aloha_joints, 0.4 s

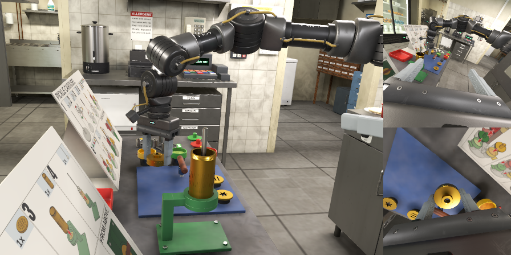R joints 96 31 -124 53 -68 22 -106, 643 -426 79, 0 0 -100, 65 -76 0, 58. L joints 46 44 -29 127 -50 15 -97, 447 83 329, 7 -99 -15, -99 -8 8, 110. Torso joints 795. Camera 836 415 431, -31 -91 -29, -95 31 5
[0.811, 0.763, -0.504, 2.213, -0.876, 0.254, -1.689, 1.00, 1.677, 0.541, -2.160, 0.926, -1.179, 0.382, -1.847, 0.53, 0.795]

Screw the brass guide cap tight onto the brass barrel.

[0.810, 0.764, -0.503, 2.215, -0.876, 0.254, -1.688, 1.00, 1.880, 0.525, -2.149, 1.080, -1.321, 0.428, -1.940, 0.44, 0.795]
